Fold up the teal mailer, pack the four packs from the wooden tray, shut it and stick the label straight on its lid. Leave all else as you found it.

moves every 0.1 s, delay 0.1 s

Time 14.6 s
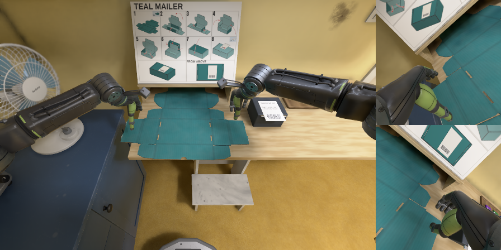C549 R548623377500598483501517598040t515519624i521574625m504574625r488575622l472577609e597554304 L446622369500599490499490401096t515512623i521394624m504394625r487393622l472396602e395573291 E500549

hold
hold
R500498498
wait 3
R500508498 L499508498
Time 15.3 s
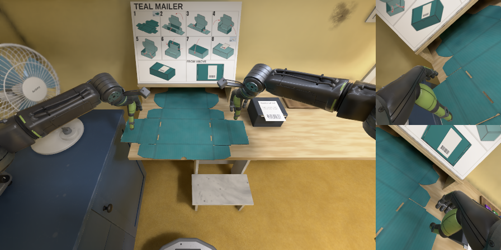C549 R548622376500599483501517599040t515519624i521574625m504574625r488575622l472577609e597554303 L446622369500599490499490401096t515512623i521394624m504394625r487393622l472396602e395573291 E500549

R500517498 L499517497
R500519497 L498519497
R501515498 L498515497
R501511498 L499511497
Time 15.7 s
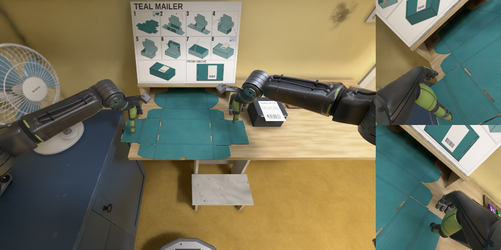C549 R548628376500598483501517598040t515519624i521574625m504574625r488575622l472577609e597557304 L445628368500599490499490401096t515512623i521394624m504394625r487393622l472396602e395575290 E500549

R500507498 L500507498
R500504498 L500505498
hold
hold
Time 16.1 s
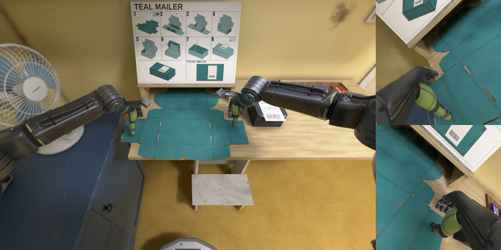C549 R548632376500599483501517599040t515519624i521574625m504574625r488575622l472577609e596559304 L445631369500600491499491400096t515512623i521394624m504394625r487393622l472396602e395577290 E500549

R500499494 L500500493
R500497488 L500497487m500499501
R500497479500499500500i500500501 L500497478
R500497472 L499497470
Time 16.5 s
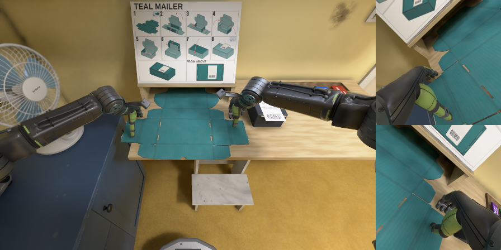C549 R548632374500599483501517599040t515519624i521574625m504574625r488575622l472577609e598559303 L445631366500600491499491400096t515512623i521394624m504392625r487393622l472396602e394576288 E500549

R501498468 L500498467499499500500
R500499469i500500499e512496491 L500498468m500501500
R500500470 L500498469
R500499471499499500500 L500499469
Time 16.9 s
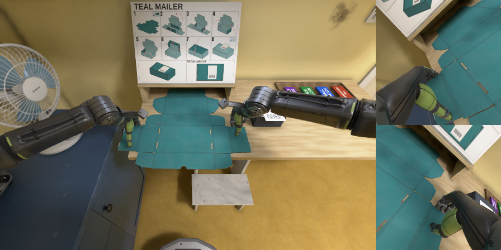C549 R548631361500599484500516599040t515519624i521574626m504575625r488575622l472577609e605558298 L445630353500600490500490400096t515512623i521394624m504393626r487393622l472396602e388576281 E500549

R500499470 L500499469e489496488
R500499470 L500499469e489495488
R500499470 L500499468500499500500
R500499471 L500499469
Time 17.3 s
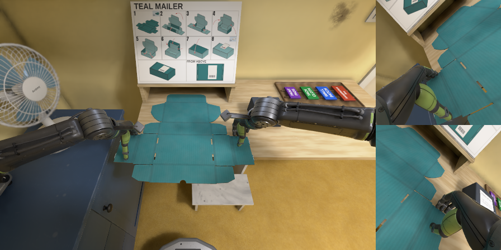C549 R549631348500599483500517599041t515519624i521575625m504575625r488575622l472577609e611557293 L445630340500600490500490400096t515512623i521394624m504393625r487393622l472396602e382574275 E500549

R500499474 L500499473
R499499477e507498493 L500499477
R500500483e504496496 L500499482499500500500
R500496490e503497497 L502497488
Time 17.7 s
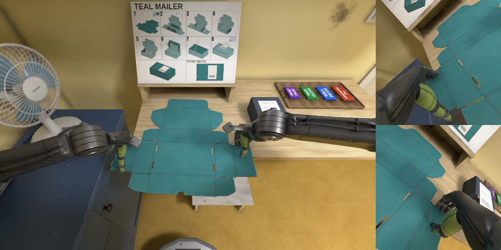C549 R549631337500599483500517599041t515519624i521575625m504575625r488575622l472577609e615557289 L445630328500600491501491400096t515512623i521394624m504393625r487393622l472396602e379574269 E500549

R500479499499502504500 L514485495500500500500
R501462508498505508500 L528473499501500500500
R502462512498508511500 L541475498502500500500
R502471513497510513500 L549484495503500501500
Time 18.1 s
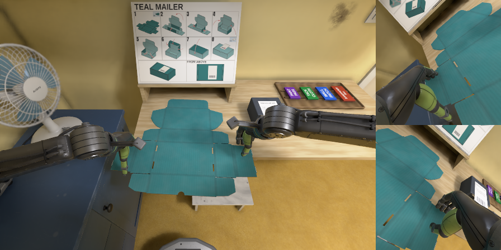C549 R548623337493598482502518598041t515519624i521575625m504574625r488575622l472577609e618554286 L452624325500600491501491400096t515512623i521394624m504393625r487393622l472396602e381574273 E500549

R502478513497510514500 L552492493503500501500e541515540
R502482512497511514500 L551496492503500500500e545515536
R501486511497511514500 L551499492503500500500e548515532
R500488511498511514500 L550502491503500500500e551513528
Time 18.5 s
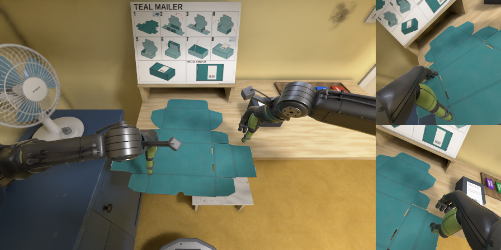C549 R548612342471594480513524596041t515519624i521575625m504574625r488575622l472577609e620552282 L473620323500600495501495400096t515512623i521394624m504393625r487393622l472396602e398581290 E500549

R500490510498511514500 L548508492503500500500
R500491510497510514500 L542513493503500500500
R500492510497510514500 L525510495
R500493510498511514500
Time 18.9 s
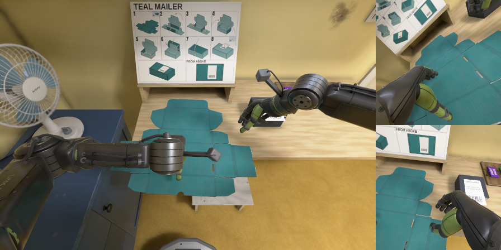C549 R547608347448584483522533592041t515519624i521575625m504574625r488575622l472577609e622553280 L494624321499600500502500400096t515512623i521394624m504393625r487393622l472396602e419587300 E500549

R499493509498511514500e503501495
R499494509497511513500
R499495509497511513500 L499499499
R500496509498511514500
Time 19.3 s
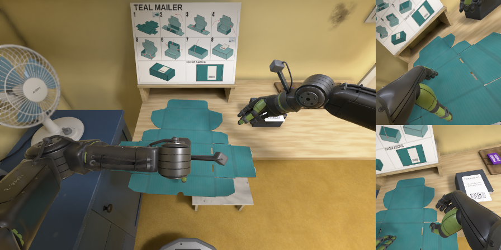C549 R547605352429570490529542586041t515519624i521575625m504574625r488575622l472577609e623555278 L496625321499600500502500400096t515512623i521394624m504393625r487393622l472396602e421589300 E500549

R500496509498511514500
R499495509497510514500
R498496508497510514500
R499497509498511514500
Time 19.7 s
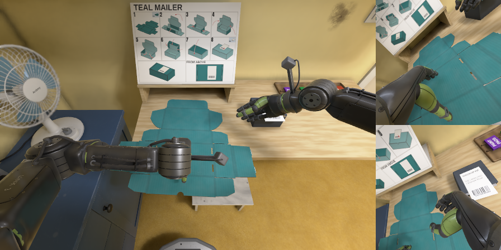C549 R546603357415553499532553579041t515519624i521575625m504574625r488575622l472577609e624557277 L496625321499600500502500400096t515512623i521394624m504393625r487393622l472396602e421589300 E500549

R499497509498511514500
R498498508497511514500
R498500508497511514500
R498501508498510513500
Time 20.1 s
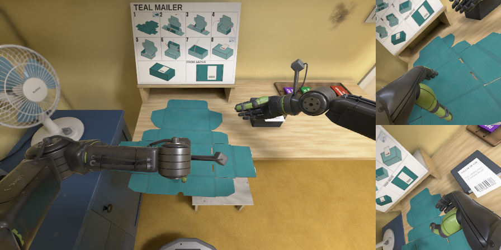C549 R545602362407534513532563570041t515519624i521575625m504574625r488575622l472577609e624560276 L496625321499600500502500400096t515512623i521394624m504393625r487393622l472396602e421589300 E500549

R498502507498509512500
R498504506498508511500
R498507504499506508500e498504503
R498508502499504504500
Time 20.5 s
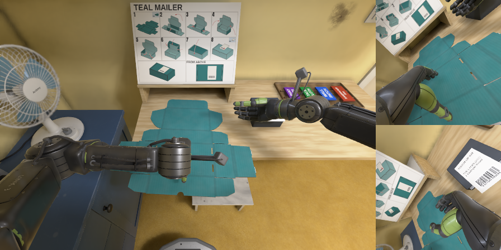C549 R545603366405516525529572564041t515519624i521575625m504574625r488575622l472577609e624563276 L496625321499600500502500400096t515512623i521394624m504393625r487393622l472396602e421589300 E500549

R499505500
R499501499
R499499498500500500500
hold
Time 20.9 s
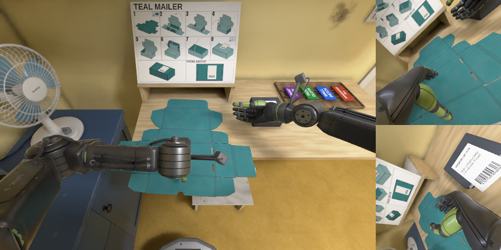C549 R545605367405513528528573562041t515519624i521575625m504574625r488575622l472577609e623563276 L496625321499600500502500400096t515512623i521394624m504393625r487393622l472396602e421588300 E500549

R499499499
hold
L498500499
L497500499
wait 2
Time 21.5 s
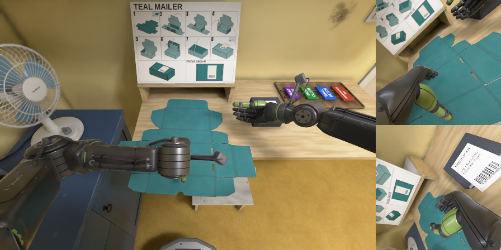C549 R545605367405513528528573562041t515519624i521575625m504574625r488575622l472577609e623563276 L496625321499600500502500400096t515512623i521394624m504393625r487393622l472396602e421588300 E500549

hold
R499498496502495494500 L480493507499501499500
R500498493503491487500 L461487515498501500500
R499497493503489485500 L451489518497501500500e452480485
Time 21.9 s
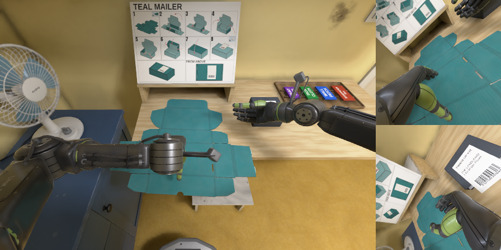C549 R545605366405518524530570565041t515519624i521575625m504574625r488575622l472577609e623563276 L490623323500600499501499400096t515512623i521394624m504393626r487393622l472396602e416587299 E500549

R499498492502489485500 L451495518497502500500e453481480
R500498492502489485500 L450498519497501500500e456483475
R501499492503489485500 L451498519498501500500e461484473
R501499493503489485500 L452501518498501500500e465484473
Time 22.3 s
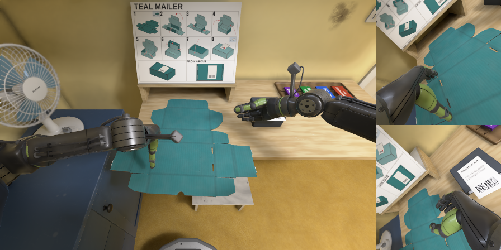C549 R546606363409539509533560572041t515519624i521575625m504574625r488575622l472577609e623560277 L469621331499600494499494400096t515512623i521394624m504393626r487393622l472396602e397579290 E500549

R500499493503489484500 L452504517497501500500
R499499492503489484500 L454511515498501500500
R499499492502489485500 L460518511498501500500
R499499492502489485500 L476513506
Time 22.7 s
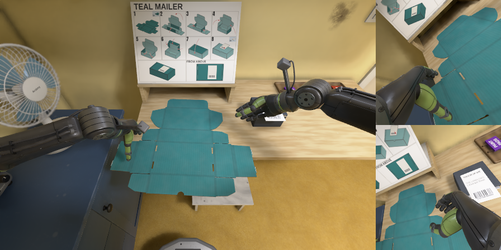C549 R547606359420560497533549581041t515519624i521575625m504574625r488575622l472577609e622557279 L449625338499600490497490401096t515512623i521394624m504393626r487393622l472396602e384573277 E500549

R499499492503489485500
R500500492503489485500
R500501491502489485500
R499500491502489486500e496490507
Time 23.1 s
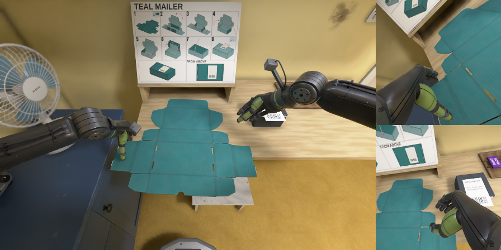C549 R547607356437577488529538588041t515519624i521575625m504574625r488575622l472577609e621555282 L445627339499599489497489401096t515512623i521394624m504393626r487393622l472396602e381573274 E500549

R499500491503489485500
R499500491503489485500
R499502491502489485500
R499502491503489485500
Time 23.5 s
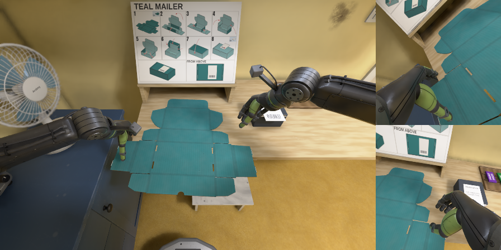C549 R548608352459589482522529593041t515519624i521575625m504574625r488575622l472577609e619551285 L445627339499599490497490401096t515512623i521394624m504393626r487393622l472396602e381573274 E500549

R499503490503489485500
R499504489503489485500
R499506489502489485500
R498512488502490487500
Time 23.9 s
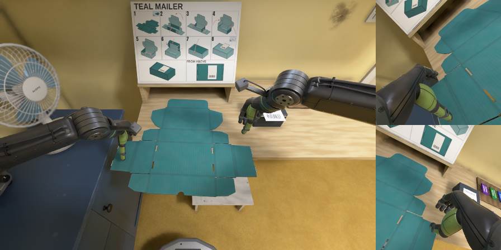C549 R549611348484597482511520597041t515519624i521575625m504574625r488575622l472577609e616549288 L445627339499599490497490401096t515512623i521394624m504393626r487393622l472396602e381573274 E500549

R498520488502492489500
R499535488501495493500
R500543490e496516504
R500533493 L500503498
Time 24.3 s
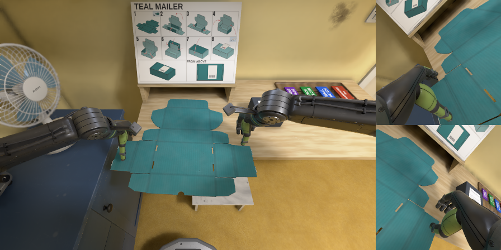C549 R549623343499598483504517598041t515519624i521575625m504574625r488575622l472577609e614552291 L445627339499599490497490401096t515512623i521394624m504393626r487393622l472396602e382573274 E500549

R500516496 L500507497
R500509496 L500508496
R500506496 L500507495
R499504493500499500500 L500504490500499500500
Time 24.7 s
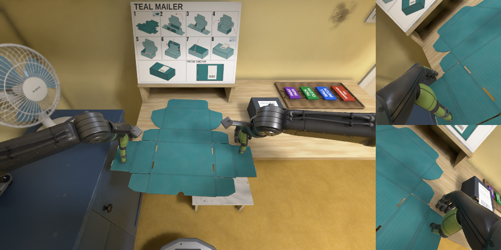C549 R549631342499599483504517598041t515519624i521575625m504574625r488575622l472577609e613556291 L445630338499599490497490401096t515512623i521394624m504393626r487393622l472396602e381574273 E500549

R499501490500498500500 L499500484500498500500
R499500487500498500500i500499501 L499500480500498500500
R500500487500498500500 L499500480500498500500
R500500489 L500499482m500501500
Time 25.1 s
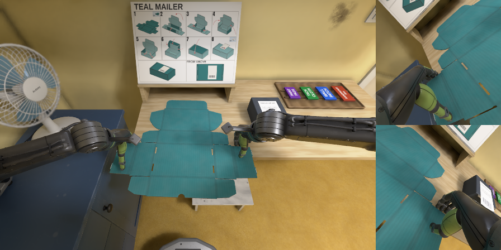C549 R548632338500599484501516599041t515519624i521575625m504574625r488575622l472577609e614557290 L445631331500600490499490400096t515512623i521394624m504393625r487393622l472396602e380574270 E500549

R500501490499499500500 L500499485499499500500
R500501492499499500500 L500499489499499500500m500501500
R500501493499499500500 L500499493500499500500
L500499496m500501500
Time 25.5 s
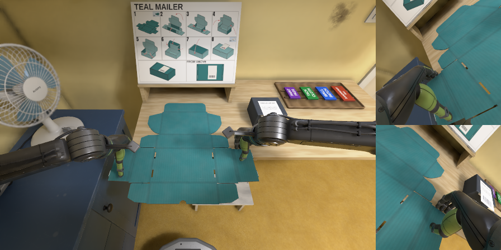C549 R548632335500599484499516599041t515519624i521575626m504574625r488575622l472577609e616557289 L445631326500599490501490401096t515512623i521394624m504393625r487393622l472396602e378574268 E500549

Ri500498499
hold
hold
hold
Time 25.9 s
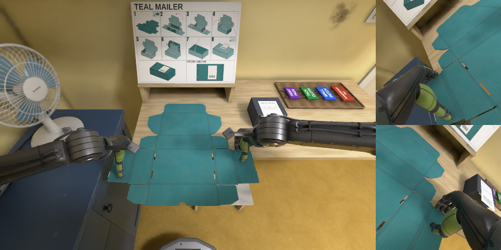C549 R548632334500599483499517599040t515519624i521573625m504574625r488575622l472577609e616557288 L445631325500599490501490401096t515512623i521394624m504394625r487393622l472396602e378574267 E500549

hold
L501499499
hold
Ri501500500 L501499499
hold
Ri500501501
Ri500501501
R500489502499501502500 L508491499
R501469507499504505500 L521476500501500500500
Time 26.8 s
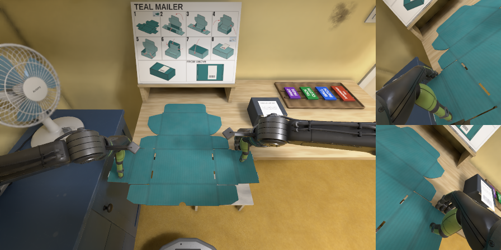C549 R548632334499598483499517598040t515519624i521574626m504574625r488575622l472577609e616557288 L445631325500599490501490401096t515512623i521394624m504394625r487393622l472396602e378574267 E500549

R502459512499507509500e507482493 L534471500502500500500e519502530
R502466512497509512500 L544479496503500500500m500499500e528507537
R502474513497511513500 L550488493503500500500
R501480512497511514500 L552494491503500500500
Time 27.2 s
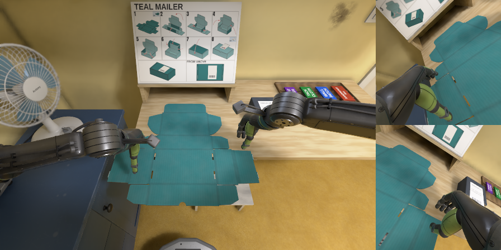C549 R548617339483597481508521597040t515519624i521574626m504574625r488575622l472577609e619551285 L461621325500600493501493400096t515512623i521394624m504394625r487393622l472396602e386576279 E500549

R501484512498510514500 L551498492503500500500
R501487511498511514500 L551500492503500500500
R501488510497511514500 L550505491503500500500e551514525
R501490510497511514500 L547512491503500500500e548513518
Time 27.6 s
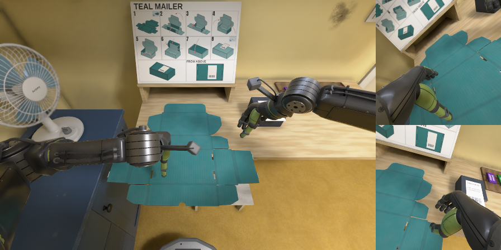C549 R547610345459589481519528594040t515519624i521574626m504574625r488575622l472577609e621551282 L484621322500600498501498400096t515512623i521394624m504393625r487393622l472396602e406584294 E500549

R500491510498511514500 L534512493
R500492510498510514500 L514506496
R499493510497510514500
R498494509497511514500 L498499499
